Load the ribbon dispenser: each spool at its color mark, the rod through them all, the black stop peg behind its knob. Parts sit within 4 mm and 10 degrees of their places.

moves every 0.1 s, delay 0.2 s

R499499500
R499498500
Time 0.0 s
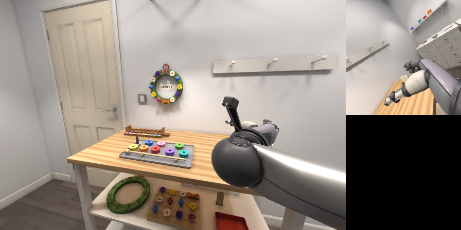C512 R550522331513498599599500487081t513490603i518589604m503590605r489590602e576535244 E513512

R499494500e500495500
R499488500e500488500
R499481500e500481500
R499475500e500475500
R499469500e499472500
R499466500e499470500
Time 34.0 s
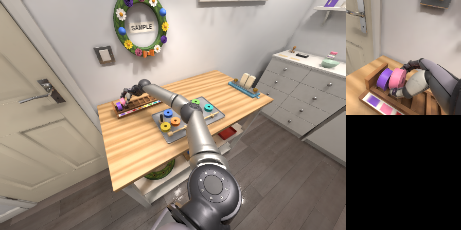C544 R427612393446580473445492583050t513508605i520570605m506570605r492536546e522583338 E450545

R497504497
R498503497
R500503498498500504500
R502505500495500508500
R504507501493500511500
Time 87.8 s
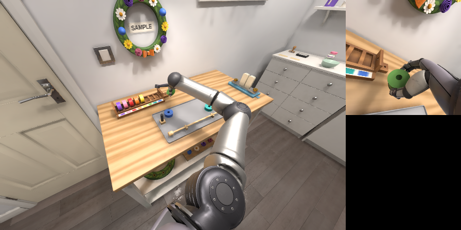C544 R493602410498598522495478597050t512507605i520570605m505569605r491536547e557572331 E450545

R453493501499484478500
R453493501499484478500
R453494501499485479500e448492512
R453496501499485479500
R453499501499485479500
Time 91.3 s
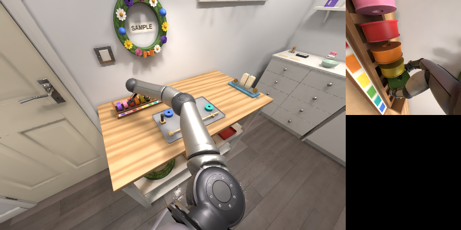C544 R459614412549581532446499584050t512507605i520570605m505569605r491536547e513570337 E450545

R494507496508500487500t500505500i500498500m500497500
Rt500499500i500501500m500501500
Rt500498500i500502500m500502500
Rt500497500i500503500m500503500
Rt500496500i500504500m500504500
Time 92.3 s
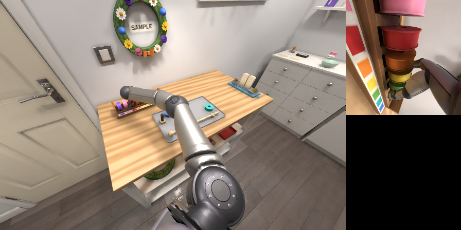C544 R457616411560570539446499584065t512500605i520578605m505578606r491535551e507572336 E450545

Rr500499503
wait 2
R501493499t500499500i500501500m500501500
R502485499
R509472500499501503500
R517463502498502507500
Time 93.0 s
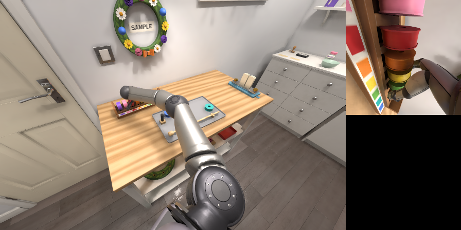C544 R457614411560570539446499584067t512499604i520579605m505578606r491534555e508571336 E450545

R531462505497504513500
R543469507495505518500
R553479508494506522500
R556487508494507524500
R558493508494507524500e561508497
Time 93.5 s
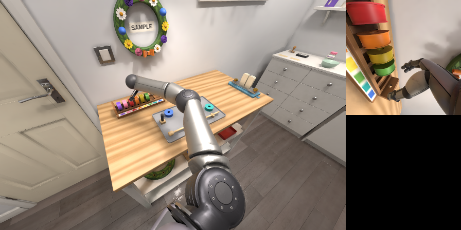C546 R466602410550581532452495588067t512499604i520579605m505579606r491534555e518565333 E450545

R558497508493507524500
R558499507493507524500
R558499505493507524500
R558500502494507524500
R559499500494507524500
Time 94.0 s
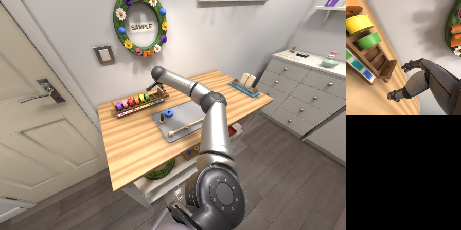C544 R490602417523595521461489592067t512499604i520579605m505579606r491534555e544569335 E450545

R559500496494507524500
R559501493493507524500
R558501490493507524500
R558501487493507524500
R558501484494507524500
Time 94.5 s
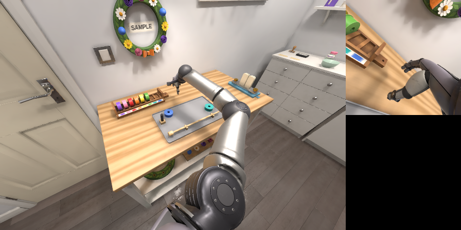C544 R511603416493599511474488596067t512499604i520579605m505579606r491534555e563574327 E450545

R558502481494507523500e537514467
R559502478494506523500e535514464
R559502475493506523500
R559502473493507524500
R558503472493507524500
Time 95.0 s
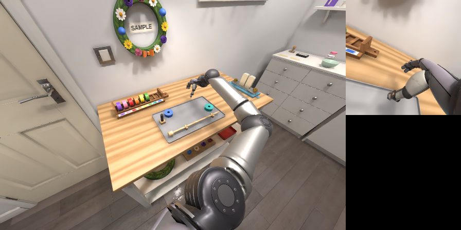C544 R535604408460592504488491599067t512499604i520579605m505579606r491534555e578580315 E450545

R558507472493507524500
R556512472494506523500
R550522475494506521500
R541530479495505518500
R527531486
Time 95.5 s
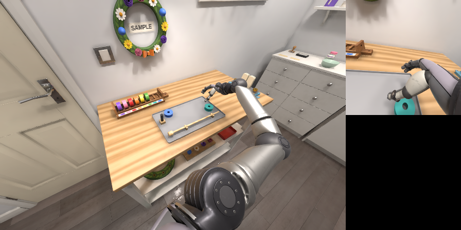C544 R557608398435576501498498600067t512499604i520579605m505579606r491534555e586587302 E450545

R514526492e499516493
R505517496
hold
hold
R499500500500500500500
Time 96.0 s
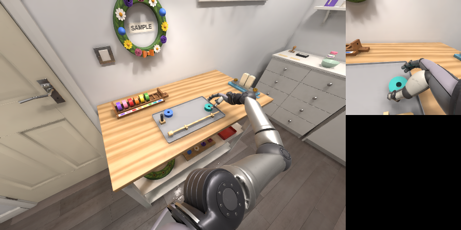C544 R562616395429570501500500600067t512499604i520579605m505579606r491534555e586593298 E450545

hold
R499499500
R499500500
R499503500
R499507500
R499513500
R499518499
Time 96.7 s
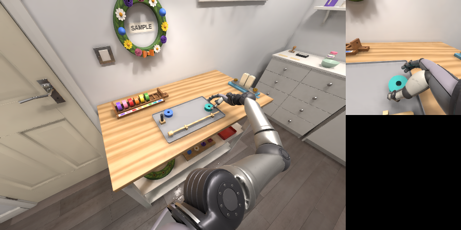C544 R562617396429570501500500600067t512499604i520579605m505579606r491534555e586594298 E450545

R499518499
R499515499
R499509500
hold
hold
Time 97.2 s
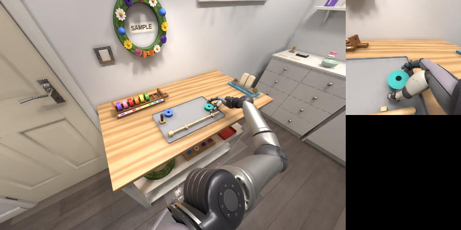C544 R562623395429570501500500600067t512499604i520579605m505579606r491534555e585596298 E450545

Rt501504500i500496500m500496500
Rt501512500i500489500m500488500
Ri500489500
Rt500501500i501500500m500500499
R499500499t500506500i500499500m500499499r500500499
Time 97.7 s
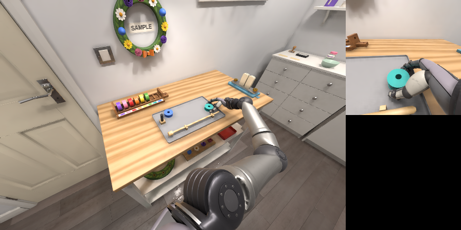C544 R562624396429570501500500600052t513506605i520571606m506571606r491534555e585596298 E450545

Rt500514499i499496500m500496499r500500497
R499498499t501517499i499492500m499492499
R499493500
R498485500t501517498i499489499m500490499r500500498
R492471501501499497500r500500498
R482459503502498494500r500500498
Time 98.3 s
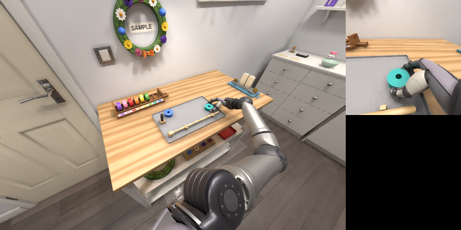C544 R562623396429570501501500600050t513509605i520572606m505571605r491534552e586595298 E450545

R467456506504497488500r500501498e502480508
R452460509506495483500
R442470512507494479500i500491499r500501498
R437478513508493477500
R435485513508493477500
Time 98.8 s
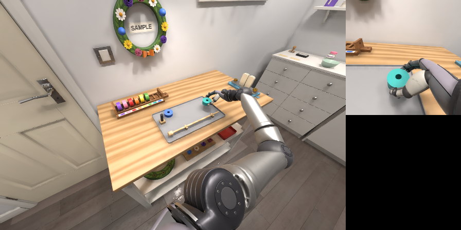C544 R550608398441581502496495600049t513508605i520570605m506570605r491535549e586587301 E450545

R434489513509493477500r500501499
R433491513509493476500
R433491513509493476500
R433491513509494476500
R434491512508494476500
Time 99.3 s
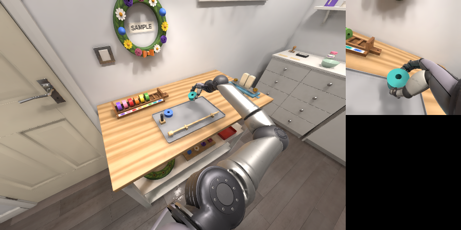C544 R529604403465594507485487598049t513508605i520570605m506570605r491536547e580579312 E450545

R434492512508494476500
R435492512509493476500
R435493512509493476500
R435493512509493476500
R434493512509493476500
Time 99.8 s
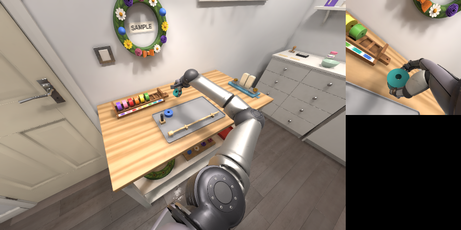C544 R502602408498599517470483594049t513508605i520570605m506570605r491536547e564574327 E450545

R434493512509493476500
R434496512509493476500
R436500511509494476500
R442511510508494478500
R451521508507495482500
